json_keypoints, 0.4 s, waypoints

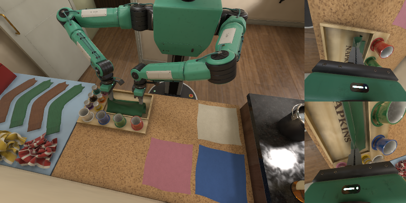R 442 -381 84, 26 -1 -97, 97 -1 26, 2. L 442 -192 85, 25 -1 -97, 97 0 25, 2. Base. Camera 872 -23 817, -51 -12 -85, -18 98 -3
{"right": {"points": [411.6, -379.6, 200.3, 431.9, -380.6, 81.5, 453.0, -380.9, 87.2]}, "left": {"points": [411.7, -191.2, 200.9, 452.8, -192.0, 87.6, 431.7, -191.9, 82.0]}, "base": [0.0, 0.0, 0.000]}

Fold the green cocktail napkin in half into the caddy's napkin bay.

{"right": {"points": [373.3, -379.8, 174.0, 411.2, -381.2, 59.7, 429.6, -381.4, 67.5]}, "left": {"points": [373.8, -190.5, 175.2, 429.8, -191.7, 68.5, 409.6, -191.6, 60.2]}}
